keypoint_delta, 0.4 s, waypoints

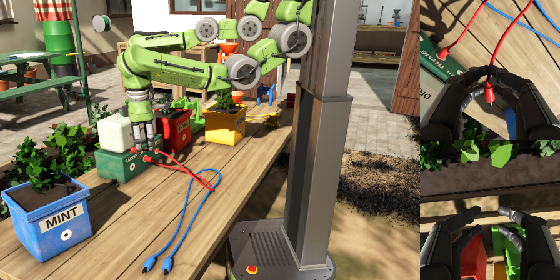R -304 415 1440, 2 100 -1, 50 0 86, 26, tips 18 -21 147, 18 21 146, -18 21 147, -18 -22 147. L -199 396 897, 2 100 0, 32 0 -95, 0, tips 19 4 146, 18 -6 147, -18 -16 146, -18 12 145. Base. Camera 542, 0 38 92, 100 1 0

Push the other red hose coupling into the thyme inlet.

R500501500497500495501500503t500500500i500500500m500500499r500499501 L519493592497500501508500503t500474483i500538472m500537477r500465479 B500500500
